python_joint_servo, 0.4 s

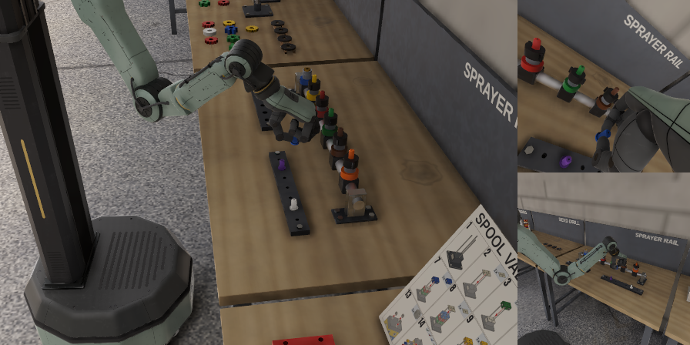R joints 35 28 102 17 -96 -23, 622 -288 909, 0 0 -100, 100 -10 0, 1, tips 23 41 128, 25 68 130, 8 54 76, -13 51 68. Torso joints 580. Base. Camera 502 -1509 1685, 2 82 -58, 100 -3 -1
arm.servo_j([0.614, 0.482, 1.776, 0.302, -1.670, -0.397])
arm.gripper.move(0.001)
arm.move_thumb(0.023, 0.041, 0.128)
arm.move_index(0.025, 0.068, 0.130)
arm.move_middle(0.008, 0.054, 0.076)
arm.move_ring(-0.013, 0.051, 0.068)
torso.move(0.580)
base.move(0.000, 0.000, 0.000)

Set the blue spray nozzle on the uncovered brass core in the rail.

arm.servo_j([0.443, 0.460, 1.903, 0.245, -1.749, -0.283])
arm.gripper.move(0.000)
arm.move_thumb(0.023, 0.045, 0.126)
arm.move_index(0.026, 0.062, 0.128)
arm.move_ring(-0.013, 0.052, 0.068)
